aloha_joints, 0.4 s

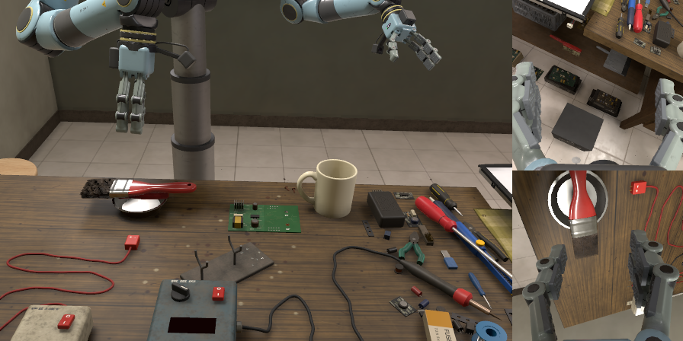R joints 5 37 113 23 -109 144, 403 -445 176, 14 -25 -96, 68 -68 28, 62. L joints 10 20 98 51 -54 -20, 590 255 202, 75 -44 -50, -40 -90 19, 104. Torso joints 697. Camera 1140 -874 567, -60 62 -50, 71 71 3
[0.177, 0.352, 1.704, 0.882, -0.942, -0.358, 1.00, 0.096, 0.640, 1.980, 0.410, -1.901, 2.516, 0.60, 0.697]

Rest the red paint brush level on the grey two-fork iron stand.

[0.177, 0.351, 1.706, 0.881, -0.943, -0.357, 1.00, 0.096, 0.638, 1.980, 0.408, -1.901, 2.514, 0.60, 0.673]
